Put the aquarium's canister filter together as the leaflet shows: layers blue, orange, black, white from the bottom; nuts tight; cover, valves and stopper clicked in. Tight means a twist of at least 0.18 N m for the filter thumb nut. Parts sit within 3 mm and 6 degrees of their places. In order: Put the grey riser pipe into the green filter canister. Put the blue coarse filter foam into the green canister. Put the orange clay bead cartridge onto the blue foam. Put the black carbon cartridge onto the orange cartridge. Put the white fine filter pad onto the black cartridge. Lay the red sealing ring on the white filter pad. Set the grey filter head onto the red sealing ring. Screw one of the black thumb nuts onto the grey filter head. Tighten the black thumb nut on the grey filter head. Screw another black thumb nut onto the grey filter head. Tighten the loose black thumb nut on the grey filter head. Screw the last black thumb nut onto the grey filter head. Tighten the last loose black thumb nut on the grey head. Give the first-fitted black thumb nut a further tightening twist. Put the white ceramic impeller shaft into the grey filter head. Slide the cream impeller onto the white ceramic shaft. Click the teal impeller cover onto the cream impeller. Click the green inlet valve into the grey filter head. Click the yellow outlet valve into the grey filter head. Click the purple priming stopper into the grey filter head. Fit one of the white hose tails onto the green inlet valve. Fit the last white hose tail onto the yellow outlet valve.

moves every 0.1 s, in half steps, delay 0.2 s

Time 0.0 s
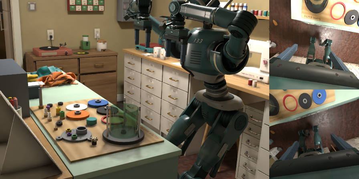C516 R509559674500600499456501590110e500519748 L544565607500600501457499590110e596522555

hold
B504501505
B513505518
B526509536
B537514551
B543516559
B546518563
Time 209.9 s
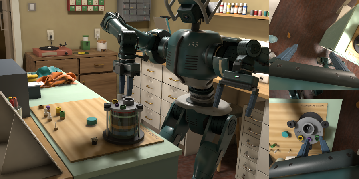C516 R486593565497600498581501441034e469531639 L582592513476594476431500572110e662565546

R407534526503398508500
R409536525503398508497
R407540524505396507500e473532533
R407542524505396507495e478528528
R409542523505396507500
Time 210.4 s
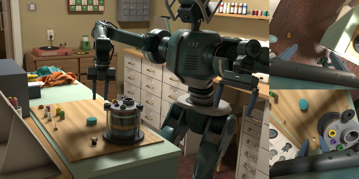C516 R462601571495600496597506525031e461539647 L582592513476594476431500572110e662565546

R409542525505394507500
R411542525508396509500
R411540523508396509500
R413540523508398509500
R417540522508404509497
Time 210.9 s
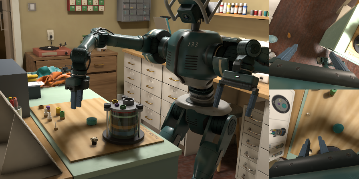C516 R437612578491599494532508595029e455549654 L582592513476594476431500572110e662566546

R426538519508414509500
R444530516507432507500
R463524510505456505500
R480516503503476504500
R494508501500490502500
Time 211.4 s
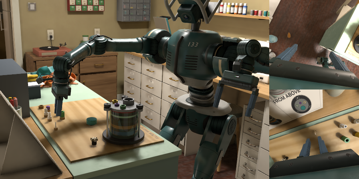C516 R417622583489599493456501590026e454557655 L582592513476594476431500572110e662565546

hold
R500498500500500500500
hold
hold
R500518498500500500496
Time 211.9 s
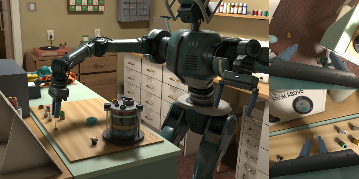C516 R416623584488599493450500586026e454559654 L582592513476594476431500572110e662565546

R499534496
R500538498
R498530500
R498522500500498500500
R500516500
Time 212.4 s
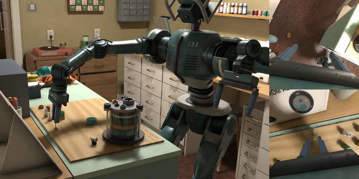C516 R415630583488599493450500586026e454562653 L582592513476594476431500572110e662565546

R500508500
hold
hold
R500500500500500500478
hold
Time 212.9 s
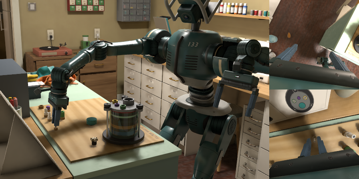C516 R415633583488599493449500586022e455564653 L582592513476594476431500572110e662565546

hold
hold
hold
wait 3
R500480500
R502458500
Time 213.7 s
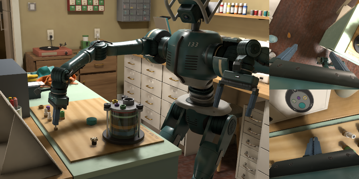C516 R415633583488599493449500586003e455564653 L582592513476594476431500572110e662565546

R510438498
R522430496500496500500
R543428493500494500500
R567434489500494500500e499452516
R581446488500494500500
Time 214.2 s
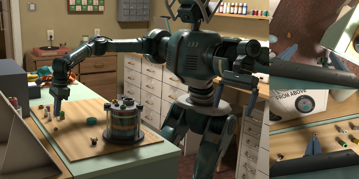C516 R419618582488599492447500585003e454555656 L582592513476594476431500572110e662565546

R589456487502492498500
R593460486502492498500
R595462484500492498500
R593462484500492498500
R595462484500494500500
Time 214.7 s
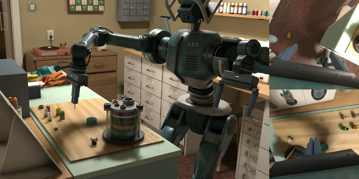C516 R440606580489599492442500582003e454547658 L582592513476594476431500572110e662566546

R595462484500494500500
R593462486500492498500
R593462486500492498500e520468474
R595462486500492500500
R593466486500494500500
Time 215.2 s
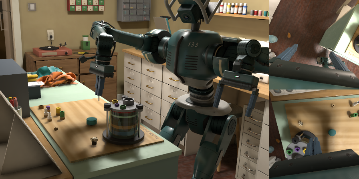C516 R466596576489599491437500577003e457540654 L582592513476594476431500572110e662566546

R587472487500494498500
R569484488500494498500
R551498491
R530512495500498500500
R514520498500498500500
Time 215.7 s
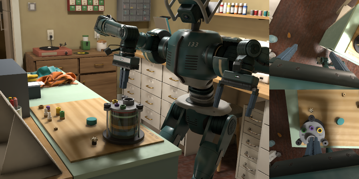C516 R491588572490599491432500573003e465533644 L582592513476594476431500572110e662565546

R504516499
hold
hold
hold
R500516502498500500500
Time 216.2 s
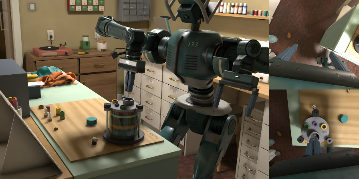C516 R494591572490599491431500572003e465534643 L582592513476594476431500572110e662565546

R501530504
R499530504
R498522502
R500520500
R500516500
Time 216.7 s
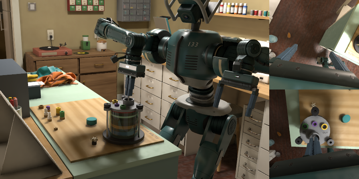C516 R494596572490599490431501572003e464536643 L582592513476594476431500572110e662565546

R500510500
R500504500
hold
hold
R500504500500500500515
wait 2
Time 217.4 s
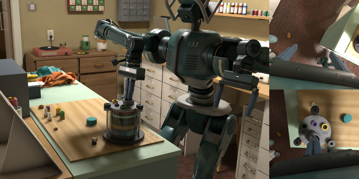C516 R494598572490599490431501572003e463538643 L582592513476594476431500572110e662565546

hold
R500488500e504488501
R500468498
R493454495
R484450490500498500500
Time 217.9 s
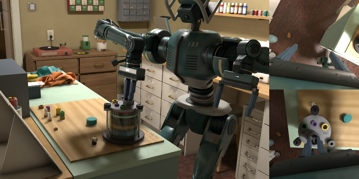C516 R494597572490599490431501572018e464536644 L582592513476594476431500572110e662566546

R470462481500496500507
R456484469500494500500
R440508459502492500515
R427530451502492502500
R422546448500492502507
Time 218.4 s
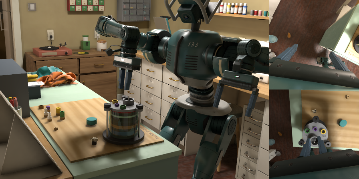C516 R486588567491599489428501570030e465536642 L582592513476594476431500572110e662566546

R422554448500492500500
R431564453500492500505
R443578461498492502500
R459590472498494502500
R475596484
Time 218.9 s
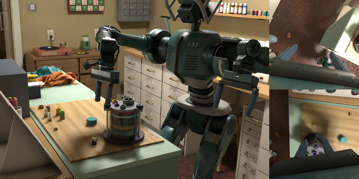C516 R466602553492599490423500564046e468548633 L582592513476594476431500572110e662566546

R490586491
R497566496
R500538500
R500516500
hold
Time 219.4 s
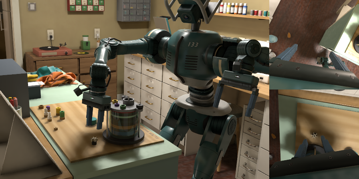C516 R461622550491599489422500563046e469559630 L582592513476594476431500572110e662566546

hold
hold
R500488500502522498500
R498478502505548495500
R500482502509566490500
R500492502508574487500
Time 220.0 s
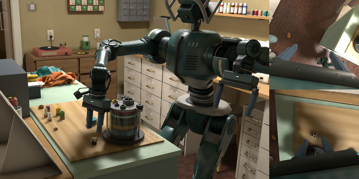C516 R461624550491599490427500568046e469559629 L582592513476594476431500572110e662566546

R502498502508578485500
R502500502506578485500
R502500500502568486500
R500500500500558488500
R500500500501534494500
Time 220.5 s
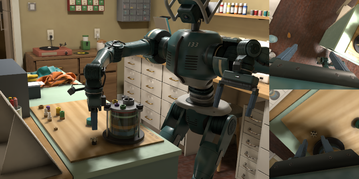C516 R461621550503600500494500600046e476561623 L582592513476594476431500572110e662566546

hold
hold
R500502500500500500500
R500504498
R500516498
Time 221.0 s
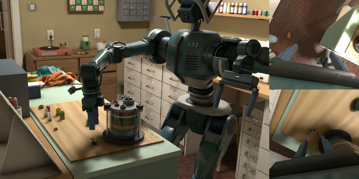C516 R461621550507600499515499599046e476561623 L582592513476594476431500572110e662566546

R500530498498500500497
R500544498
R500548500
R502540500
R500526498
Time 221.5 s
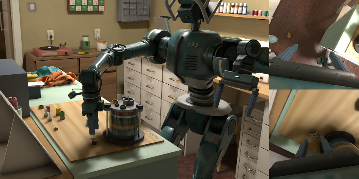C516 R461627550507600499515500599043e477565622 L582592513476594476431500572110e662566546

R498518498
R500512500
hold
R500502500
hold
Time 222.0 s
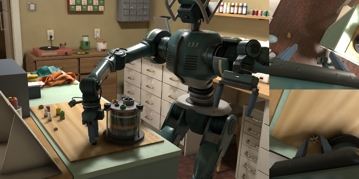C516 R461634549507600499515500599043e479569621 L582592513476594476431500572110e662566546

R500500500500500500471
hold
R500500500
hold
hold
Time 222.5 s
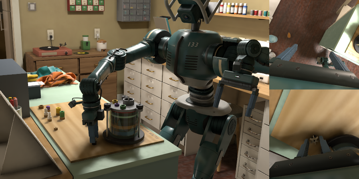C516 R461635549507600499515500599027e479569621 L582592513476594476431500572110e662566546

hold
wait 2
R500480500500498500500
R500454500500494500500
R498426500500486500500
R498408500500478500500
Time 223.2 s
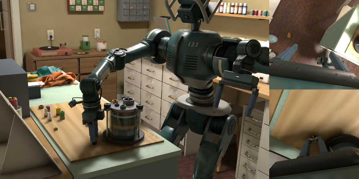C516 R461633549507600499515500599026e478568622 L582592513476594476431500572110e662566546

R498398500500472500500
R500398500500472500500
R502404502502474500500
R507410505502476500500
R523430516500478500500e484452523
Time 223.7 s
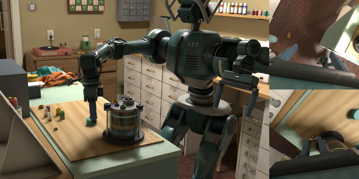C516 R461609549507600500494501600026e477556622 L582592513476594476431500572110e662566546

R541450528500480500500e464454540
R560466541500478500500
R576474552500474498500
R585474557500472498500
R585474557502472498500
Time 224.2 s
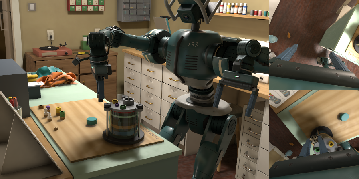C516 R470591555506600501472500596026e472543629 L582592513476594476431500572110e662565546

R577478550502476498500
R564486542502480498500
R543498529500486498500
R523510514500492498500
R511510506
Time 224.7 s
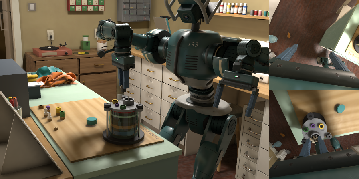C516 R491585570506600503449500586026e466538639 L582592513476594476431500572110e662565546

hold
R500500500
hold
R500502500
R500510502500500502500
R502518502
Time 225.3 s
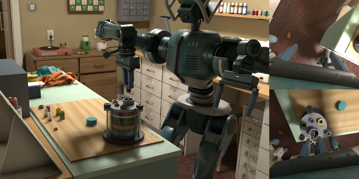C516 R494587572506600503446501584026e465538640 L582592513476594476431500572110e662565546

R502520502
R500518500
R500518500
R500520500e500502498
R500524500
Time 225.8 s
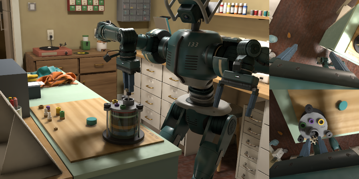C516 R495591572505600503447500584026e464540640 L582592513476594476431500572110e662565546

R500524500
R498526502
R500522500
R502514500
hold
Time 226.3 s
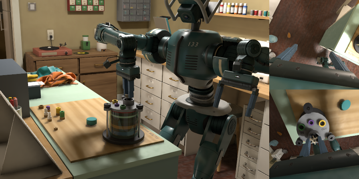C516 R494598572505600503447500585026e464543640 L582592513476594476431500572110e662565546

hold
R500502500502500500511
hold
hold
hold
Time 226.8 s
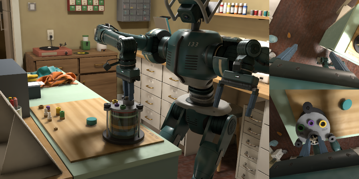C516 R495599572505600504447499585034e464543640 L582592513476594476431500572110e662565546

R500490500
R498472500
R492456503498500502500
R484452511498500502503
R469464521499498504507
